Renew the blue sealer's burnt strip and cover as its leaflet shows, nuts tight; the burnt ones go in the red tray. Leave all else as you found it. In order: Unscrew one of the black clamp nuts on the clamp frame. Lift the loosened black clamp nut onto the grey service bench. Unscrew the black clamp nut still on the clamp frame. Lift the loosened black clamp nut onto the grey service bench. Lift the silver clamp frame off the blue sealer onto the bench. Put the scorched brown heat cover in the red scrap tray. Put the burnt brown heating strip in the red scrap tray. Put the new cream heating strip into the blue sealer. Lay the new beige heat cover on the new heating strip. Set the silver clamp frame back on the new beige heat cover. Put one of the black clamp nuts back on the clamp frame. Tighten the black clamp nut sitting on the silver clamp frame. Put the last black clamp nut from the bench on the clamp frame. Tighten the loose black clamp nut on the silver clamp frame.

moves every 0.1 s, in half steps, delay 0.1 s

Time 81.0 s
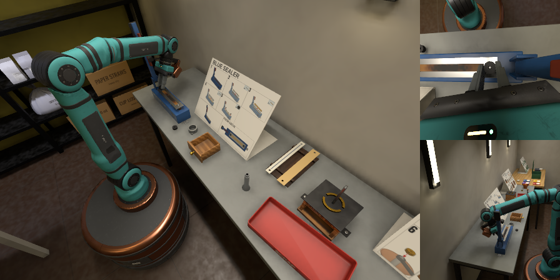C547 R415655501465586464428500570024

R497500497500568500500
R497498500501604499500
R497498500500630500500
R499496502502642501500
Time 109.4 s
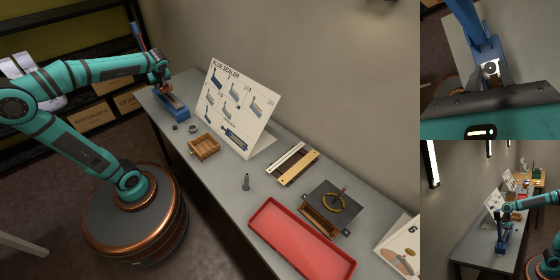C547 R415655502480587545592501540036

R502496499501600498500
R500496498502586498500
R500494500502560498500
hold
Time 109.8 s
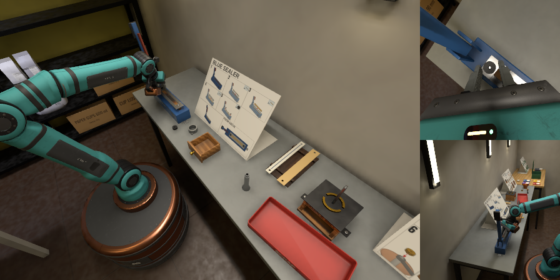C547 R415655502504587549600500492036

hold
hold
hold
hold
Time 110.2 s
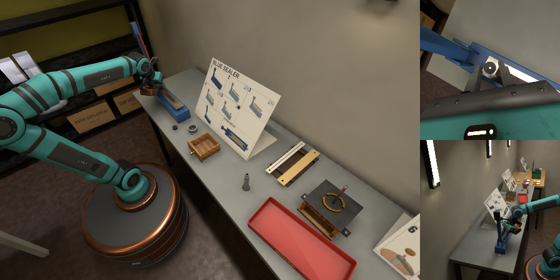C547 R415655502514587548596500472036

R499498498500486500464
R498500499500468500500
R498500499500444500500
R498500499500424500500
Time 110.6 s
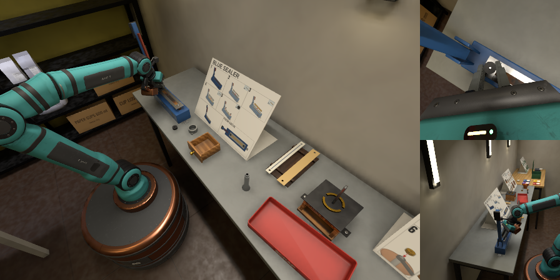C547 R415655502510587549598500480024

R498500498500410500500
R496500498500396500500
R496500498500384500500
R496500497500370498500
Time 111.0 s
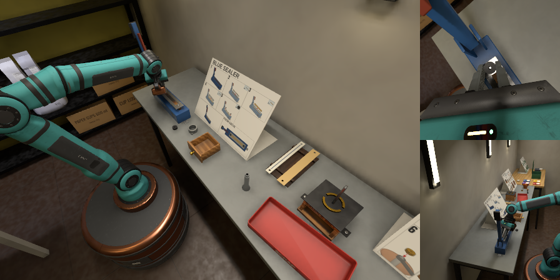C547 R415654502486587548596501527024

R495500496501356498500
R496500495503344499500
R497500495503336500500
R496500495503334500500
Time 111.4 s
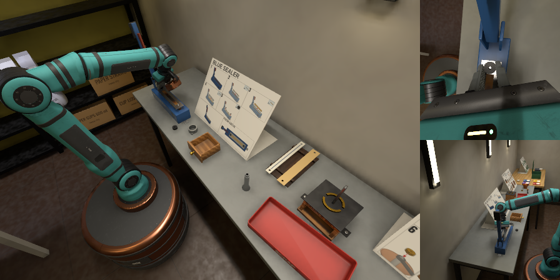C547 R415654502457587524551501586024

R497500493503332501500
R499500494503338504500
R498500494502350504500
R499500494501376504500
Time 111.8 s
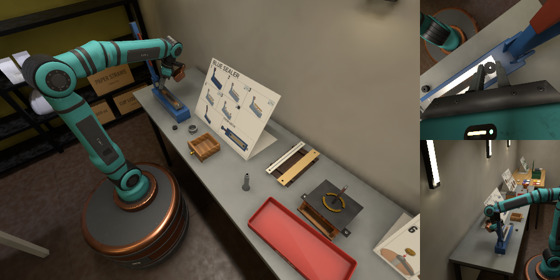C547 R415654501454587483467501594024

R498500495501416503500
hold
R498500496500482503500
hold
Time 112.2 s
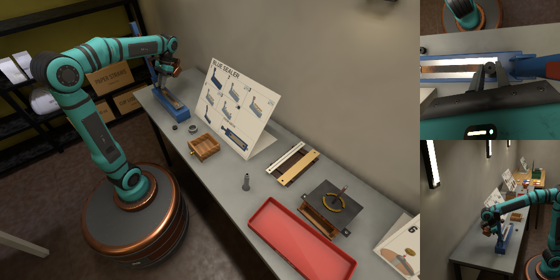C547 R415654501466587465429501570024

hold
hold
R499500496500514500512
R497500497500534500500
R497500497501576501500
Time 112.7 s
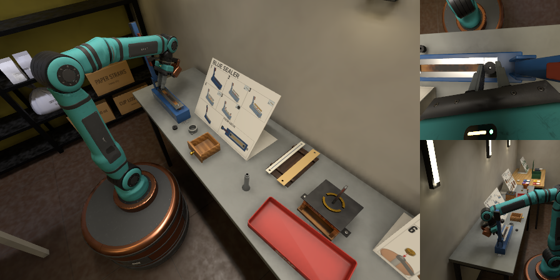C547 R415654501466587464428500570024

R497498500501616501500
R499498502502646501500
R499496502500660500500
R499496504500664500500
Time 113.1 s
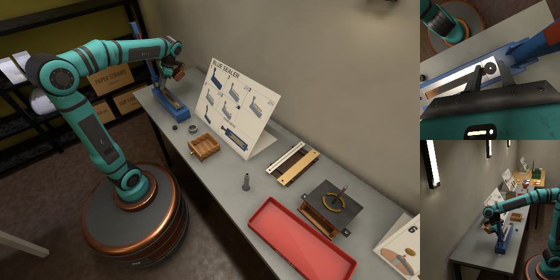C547 R414655501453587485471500596036

R500496504500664500500
R501496504502662500500
R503496501502658499500
R503496501502646499500
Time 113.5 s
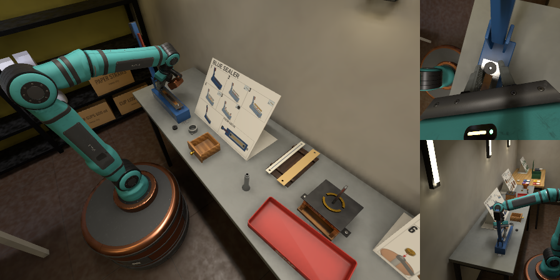C547 R414655502458587526554501584036

R503498500501634499500
R503498499503622499500
R503498499503612499500
R502496499502602499500
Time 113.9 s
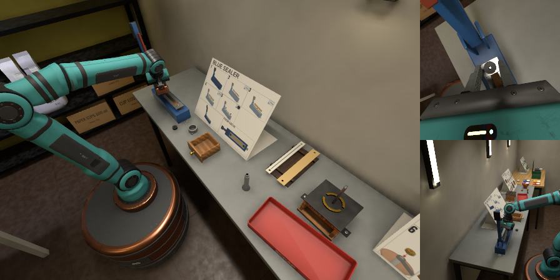C547 R415655502487587547597501525036

R500496500502584498500
R500494500502556498500
hold
hold
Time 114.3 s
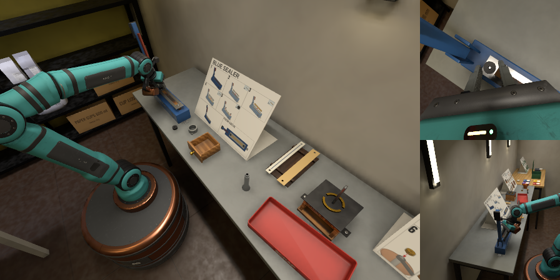C547 R415655502509587549598500481036

hold
hold
hold
R498500499500484500464
R498500499500468500500
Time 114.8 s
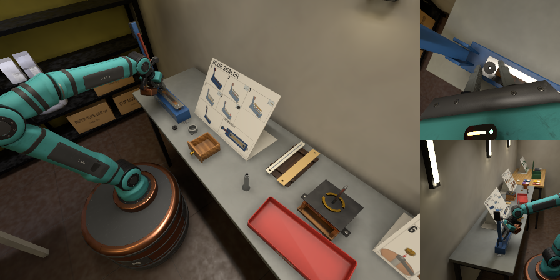C547 R415654502514587548596500473036

R498500499500442500500
R498498498500424500500
R498498498500408500500
R496500498500394500500
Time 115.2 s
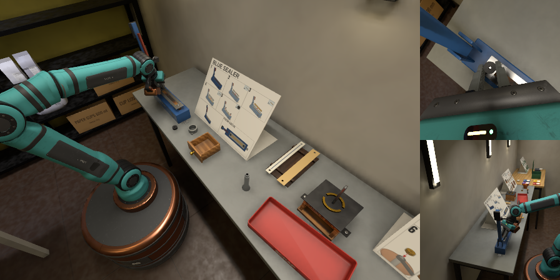C547 R415654502502587550600500496024

R496500498500380500500
R497500497500368498500
R495500496503354499500
R495500497503344499500
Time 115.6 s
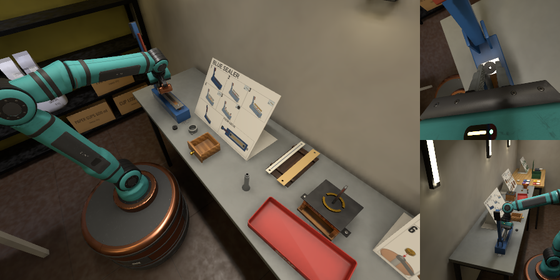C547 R415654502477587544589501545024

R496500496503338500500
R497500495503334500500
R498500494503334501500
R497500494503340504500
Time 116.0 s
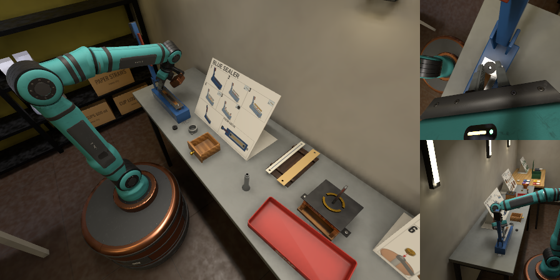C547 R415654501452587508518501598024

R498498494500354504500
R499496496498378501500
R500494496497420501500
R498492496
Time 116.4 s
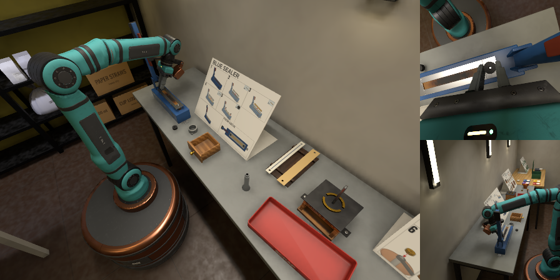C547 R415654501457587475449500586024

R498492496
hold
hold
hold
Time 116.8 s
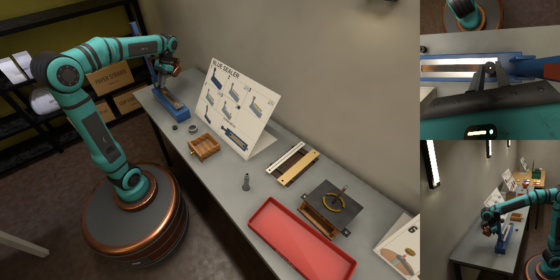C547 R415654501465587464428500570024

R499484496500514500500
R499472496499532501500
R499458490500562503500
R498456482499588504500
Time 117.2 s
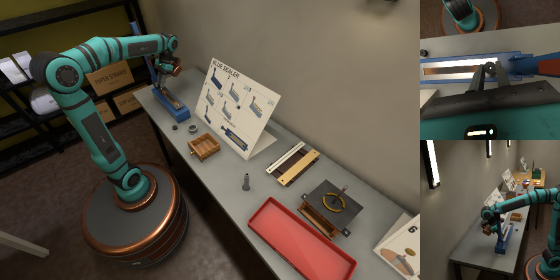C547 R415652501464587466432500573024

R493472467497610508500
R486494454496624510500
R471514446499630508500
R455524448501634504500
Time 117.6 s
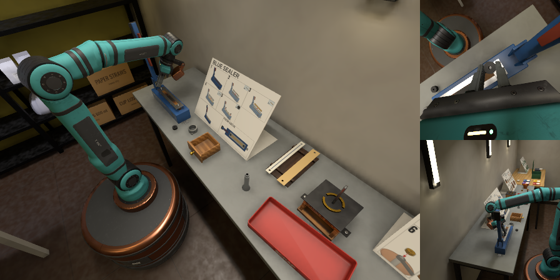C547 R413648496447585492485500599024

R443528454500634500500
R439534463500636498500
R444542473499636496500
R453550484498634496500
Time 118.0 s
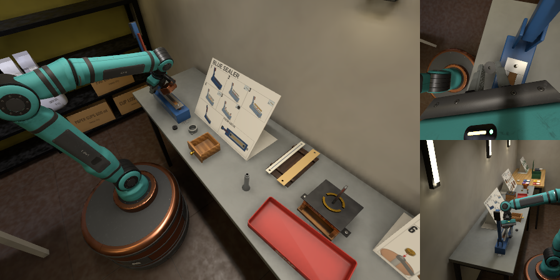C547 R405653489454584529554500584024

R465556494496626495500
R478558504496618496500
R486560510497606498500
R491560511498598499500
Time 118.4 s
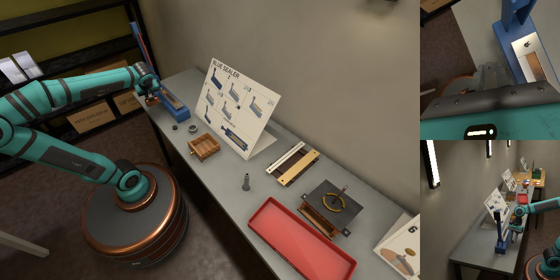C547 R400662488483586548595501533024

R495560509499588498500
R497556508498578498500
R498550504500564498500
R498536502502546500500
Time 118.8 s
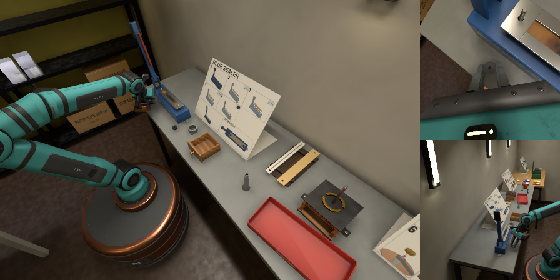C547 R399670490504587549600500491024

hold
hold
hold
hold
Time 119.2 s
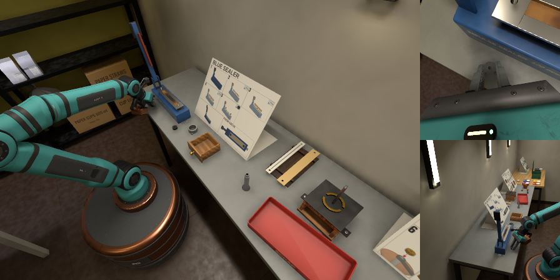C547 R399675490514586548596500471024

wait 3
R500500500
R501500502
hold
hold
R500500500
hold
hold
R500500500498502501540
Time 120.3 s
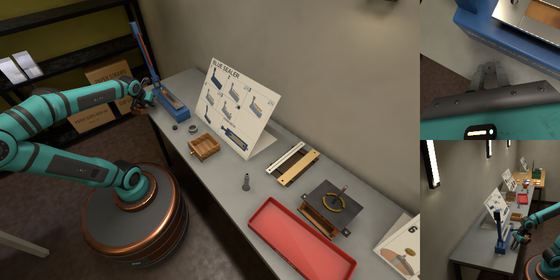C547 R399675490514586548596500471024

hold
hold
R500500500500500500500
hold
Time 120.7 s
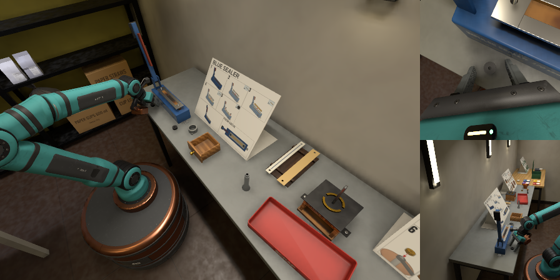C547 R399675490514587548595500470064

hold
R497492497
R493474485
R492446475
R491406471
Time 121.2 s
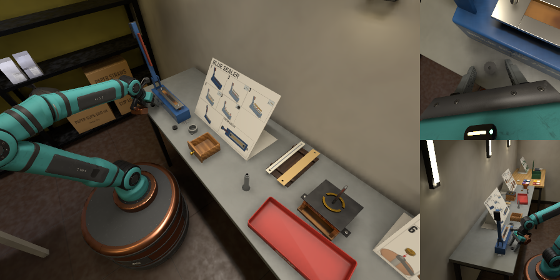C547 R399675490514587548596500471064

R500382473496494499500
R523384478486476502500
R549400483476458503500
R575424486464436504500
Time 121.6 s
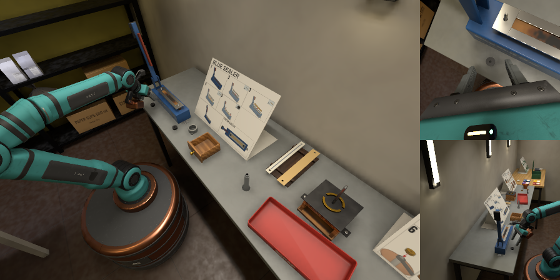C547 R398662486514587547596500472064

R599448487453418502500
R617464483445404497500
R630478481440398489500
R619498481445406486500
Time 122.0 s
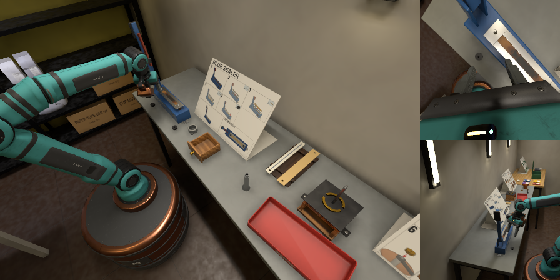C547 R409650483500595532600499504064

R597526485456424485500
R565550489470448488500
R536560492
R515552495
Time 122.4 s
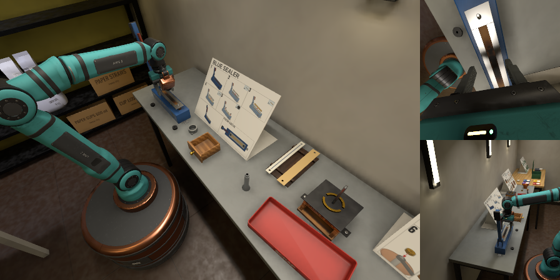C547 R428651481498600503585500553064

R504534498
hold
hold
hold
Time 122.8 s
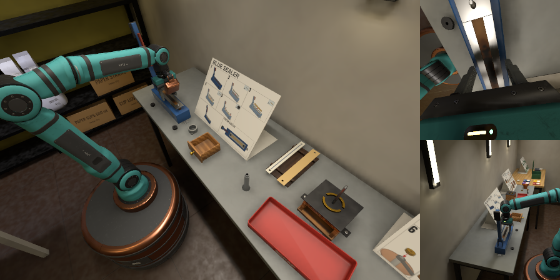C547 R430658480499600500582501557064

hold
R500498497501500498460
R500498497501500498460
R500498497500500500460
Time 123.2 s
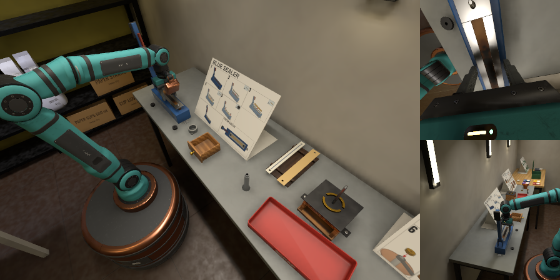C547 R430659481500600500582500557048

R498498499500500500490
R498496499500500500490
R498486499500500500490
R498478499
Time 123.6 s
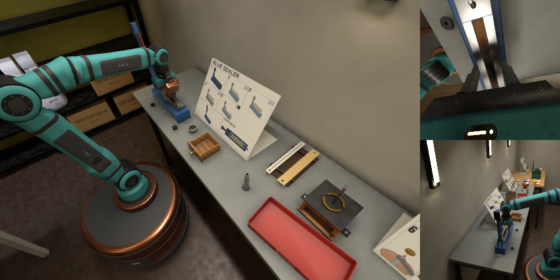C547 R430659480500600500582500557047

R498476499
hold
hold
hold
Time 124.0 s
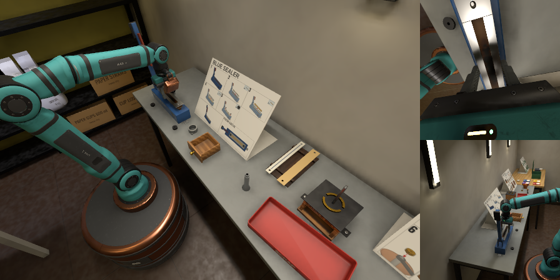C547 R430656480500600500582500557047

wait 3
R500476497
R504456501
R535442512
R571444530
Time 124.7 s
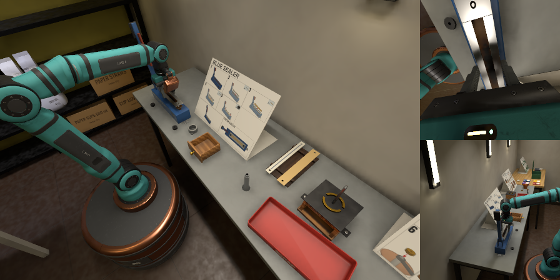C547 R430654480500600500582500557047

R604462561
R611480590
R577506620
R533532638
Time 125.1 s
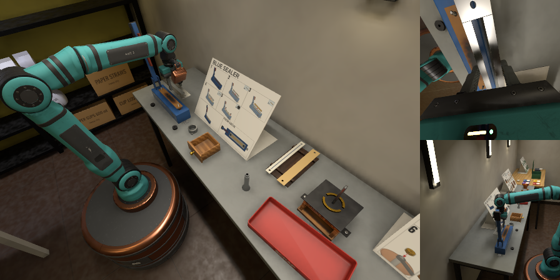C547 R442647488499600499582501557047

R500578622
R486618593
R488638552
R490632525
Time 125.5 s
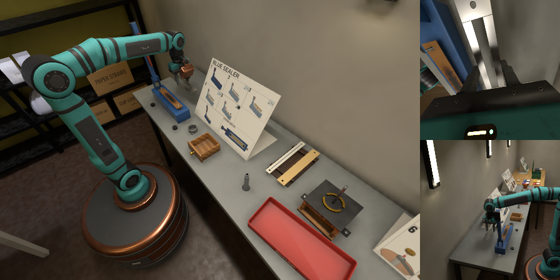C547 R447656507500600499582501557047

R493606507
R496576499
R497546498
hold
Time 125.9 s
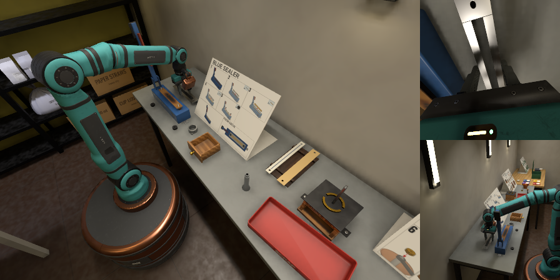C547 R446674510500600500582501557047

hold
hold
hold
R498500499500500500510
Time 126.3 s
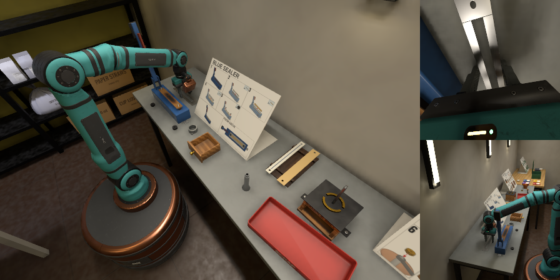C547 R446677510500600500582500557047

R498500499500500500509
R498496499
R498478499
R498454496
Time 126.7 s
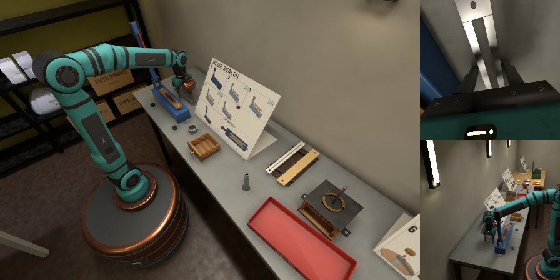C547 R446677510500600500582500557056

R490420483
R479396463
R462388429
R444392398
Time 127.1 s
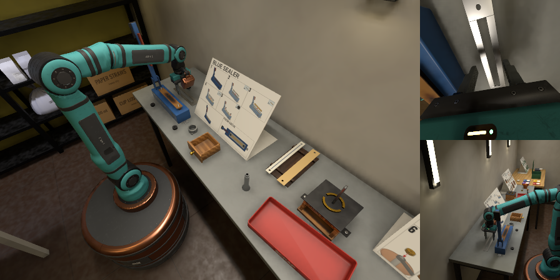C547 R445671509500600500582500557056

R431408371
R427428364
R437470383
R453510414
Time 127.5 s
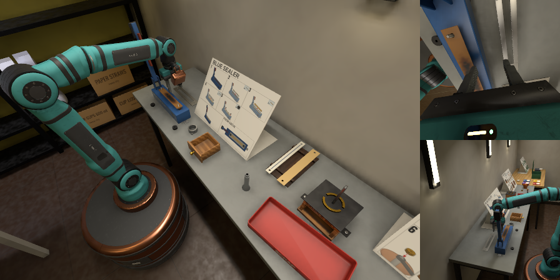C547 R437655494500600500582500557056

R472540449
R486550475
R494536488
R498520496
